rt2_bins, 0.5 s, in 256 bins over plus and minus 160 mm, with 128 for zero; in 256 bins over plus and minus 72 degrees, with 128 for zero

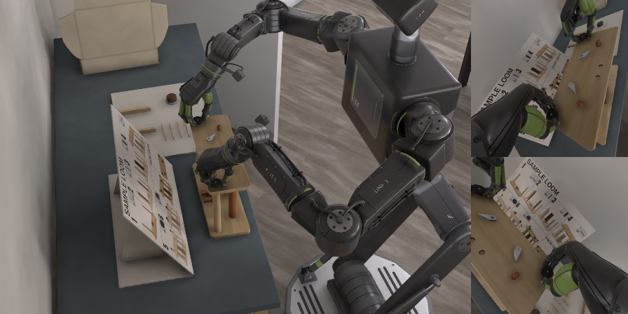R 482 -247 199, -1 1 -100, 97 26 0, 19, tips 15 29 124, 24 63 126, 7 63 125, -10 40 58, -21 40 52. L 497 10 199, 0 1 -100, -74 68 0, 17, tips 21 -31 124, 24 -64 125, 5 -62 125, -10 -41 58, -21 -41 53. Base. Camera 779 1195 1410, -20 -71 -68, -96 28 0

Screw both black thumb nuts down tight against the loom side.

0 128 128 128 128 128 128 245 128 126 130 128 129 128 128 130 129 128 129 127 127 130 126 128 128 128 128 128 119 251 125 127 127 128 129 127 128 128 128 127 126 126 128 127 127 128 128 128
